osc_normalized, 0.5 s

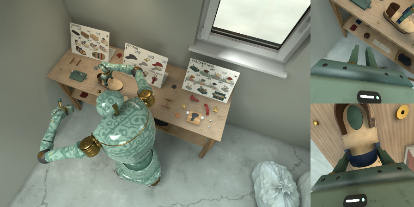R 624 -245 63, 8 1 -100, 30 -95 1, 80. L 562 163 173, 52 -47 -71, -69 -72 -2, 21. Base. Camera -462 209 1589, 35 -33 -88, -71 -71 -1

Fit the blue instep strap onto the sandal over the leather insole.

[0.002, 0.003, -0.065, 0.000, 0.000, 0.000, -0.27, 0.000, 0.000, 0.000, 0.000, 0.000, 0.000, 0.62, 0.000, 0.000, 0.000]
